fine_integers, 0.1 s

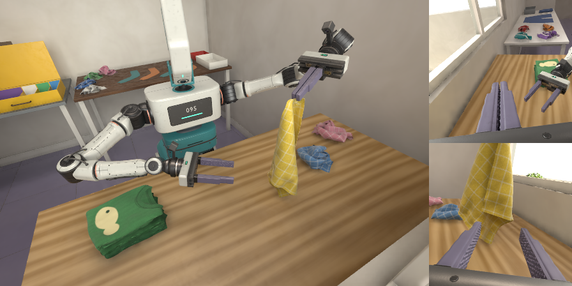R 495 8 946, 48 87 -10, 87 -49 0, 69. L 546 201 1201, 32 -87 -37, -94 -35 0, 2. Base. Camera 960 -233 1450, -75 31 -59, 42 91 -6
49498,806,94591,-16639,-9823,-15080,6857,54565,20068,120056,17866,-12456,12103,189,0,0,0

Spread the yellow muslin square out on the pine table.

49866,941,94582,-16770,-9558,-15269,6157,54803,19138,120056,18720,-11645,12679,0,-3,6,2
